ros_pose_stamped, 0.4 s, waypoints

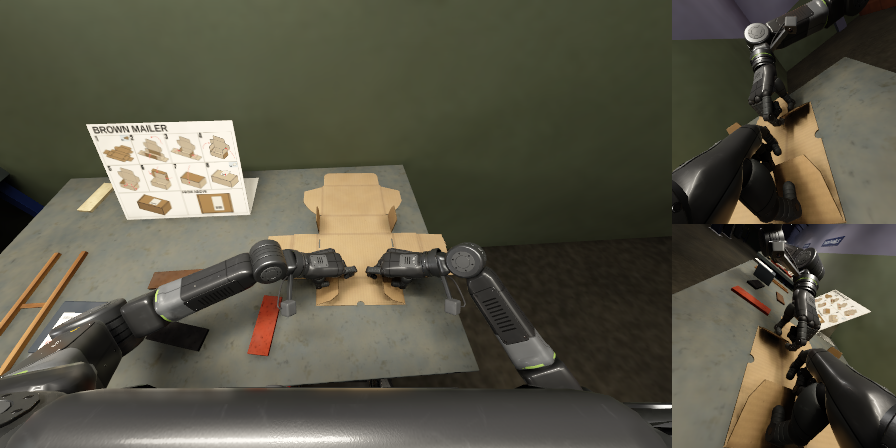R 319 -128 27, 5 22 -97, 23 94 23, 25, tips 18 19 106, 17 75 108, 6 43 74, -10 40 66, -22 39 60. L 319 -3 27, 6 -23 -97, -26 94 -23, 25, tips 18 -19 106, 16 -76 108, 6 -44 74, -10 -40 66, -22 -39 60. Base. Head 0 52. Camera 77 0 617, 60 0 -80, 0 -100 0
right_pose: {position: {x: 0.3186, y: -0.1284, z: 0.0272}, orientation: {x: 0.120, y: 0.986, z: 0.115, w: 0.013}}
right_gripper: {position: 0.0253}
right_thumb: {thumb_x: 0.0184, thumb_y: 0.0188, thumb_z: 0.1063}
right_index: {index_x: 0.0167, index_y: 0.0749, index_z: 0.1078}
right_middle: {middle_x: 0.0063, middle_y: 0.0434, middle_z: 0.0742}
right_ring: {ring_x: -0.0099, ring_y: 0.0399, ring_z: 0.0660}
right_little: {little_x: -0.0215, little_y: 0.0391, little_z: 0.0596}
left_pose: {position: {x: 0.3188, y: -0.0034, z: 0.0271}, orientation: {x: -0.134, y: 0.984, z: -0.117, w: 0.015}}
left_gripper: {position: 0.0253}
left_thumb: {thumb_x: 0.0177, thumb_y: -0.0192, thumb_z: 0.1061}
left_index: {index_x: 0.0165, index_y: -0.0755, index_z: 0.1080}
left_middle: {middle_x: 0.0060, middle_y: -0.0435, middle_z: 0.0742}
left_ring: {ring_x: -0.0099, ring_y: -0.0403, ring_z: 0.0659}
left_little: {little_x: -0.0217, little_y: -0.0388, little_z: 0.0598}
base: {forward: 0.0000, left: 0.0000, turn_left: 0.000}
head: {pan: 0.000, tilt: 0.908}

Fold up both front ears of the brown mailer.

right_pose: {position: {x: 0.3184, y: -0.1315, z: 0.0005}, orientation: {x: 0.125, y: 0.991, z: 0.054, w: 0.008}}
right_gripper: {position: 0.0270}
right_thumb: {thumb_x: 0.0155, thumb_y: 0.0172, thumb_z: 0.1067}
right_index: {index_x: 0.0167, index_y: 0.0750, index_z: 0.1079}
right_middle: {middle_x: 0.0063, middle_y: 0.0435, middle_z: 0.0739}
right_ring: {ring_x: -0.0099, ring_y: 0.0401, ring_z: 0.0657}
right_little: {little_x: -0.0213, little_y: 0.0391, little_z: 0.0596}
left_pose: {position: {x: 0.3191, y: -0.0005, z: 0.0007}, orientation: {x: -0.137, y: 0.989, z: -0.052, w: 0.007}}
left_gripper: {position: 0.0271}
left_thumb: {thumb_x: 0.0157, thumb_y: -0.0172, thumb_z: 0.1071}
left_index: {index_x: 0.0165, index_y: -0.0756, index_z: 0.1081}
left_middle: {middle_x: 0.0060, middle_y: -0.0435, middle_z: 0.0743}
left_ring: {ring_x: -0.0099, ring_y: -0.0404, ring_z: 0.0663}
left_little: {little_x: -0.0210, little_y: -0.0389, little_z: 0.0598}
base: {forward: -0.0001, left: -0.0001, turn_left: 0.000}
head: {pan: -0.002, tilt: 0.907}
